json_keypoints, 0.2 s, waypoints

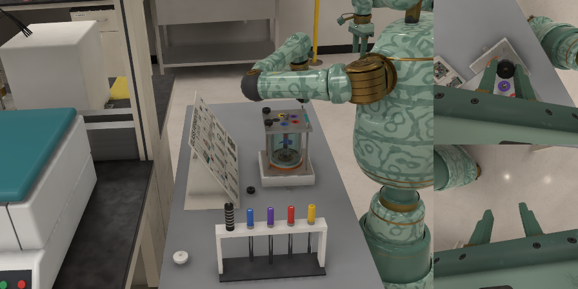R 389 -368 342, 0 0 -100, 87 -49 0, 44. L 398 6 275, -1 -17 -99, -99 11 -1, 28. Base. Camera -481 1296 982, 63 -60 -50, -72 -70 -6
{"right": {"points": [388.9, -367.9, 461.8, 361.0, -352.5, 341.7, 416.9, -384.0, 341.8]}, "left": {"points": [399.1, 26.4, 392.9, 374.0, 8.4, 274.5, 421.5, 3.3, 274.9]}, "base": [0.0, 0.0, 0.000]}

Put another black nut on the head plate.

{"right": {"points": [388.7, -367.6, 461.9, 360.9, -352.2, 341.8, 416.7, -383.7, 341.9]}, "left": {"points": [398.9, 27.0, 391.3, 387.6, 7.5, 273.0, 407.5, 5.4, 273.1]}}
